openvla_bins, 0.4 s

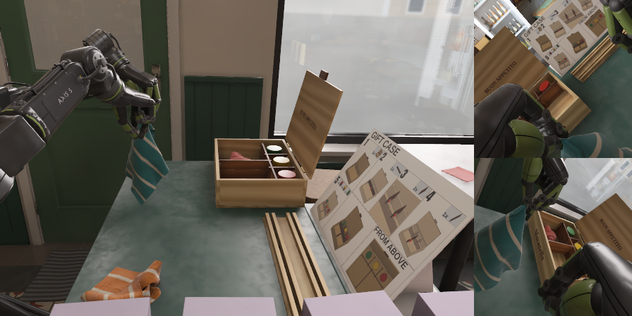R -240 -59 850, 4 85 52, 48 -48 74, 0, tips 14 43 122, 25 49 125, 6 50 125, -10 41 61, -21 40 55. L -253 -130 1004, 13 93 35, -98 6 21, 0, tips 12 -42 125, 24 -47 125, 6 -52 126, -10 -43 56, -22 -42 51. Base. Camera 1347, 4 -92 -38

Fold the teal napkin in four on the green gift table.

128 128 128 128 128 128 0 128 128 128 129 130 129 128 128 128 128 128 128 128 128 128 128 128 128 128 128 128 0 128 128 128 128 128 128 128 128 128 128 128 128 128 128 128 128 128 128
